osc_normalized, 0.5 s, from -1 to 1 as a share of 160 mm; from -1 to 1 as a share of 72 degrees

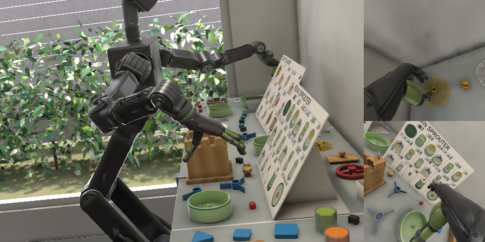R 303 -676 145, 1 2 -100, 99 16 1, 96, tips 15 -30 113, 21 123 113, 4 123 114, -13 124 110, -29 120 89. L 651 536 80, -1 0 -100, -94 -34 1, 34, tips 15 -22 124, 24 -72 125, 6 -71 125, -10 -40 66, -21 -39 60. Base. Camera 341 -1897 583, -9 96 -26, 99 6 -13

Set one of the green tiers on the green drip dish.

[-0.150, -0.285, -0.172, -0.003, 0.001, 0.009, -1.00, 0.000, 0.000, 0.000, 0.000, 0.000, 0.000, 0.000, 0.000, 0.000, 0.000, 0.000, 0.000, 0.000, 0.000, 0.000, 0.000, -0.003, 0.001, 0.000, 0.000, 0.000, 0.28, 0.000, 0.000, 0.000, 0.000, 0.000, 0.000, 0.000, 0.000, 0.000, 0.000, 0.000, 0.000, 0.000, 0.000, 0.000, 0.000, 0.000, 0.000]
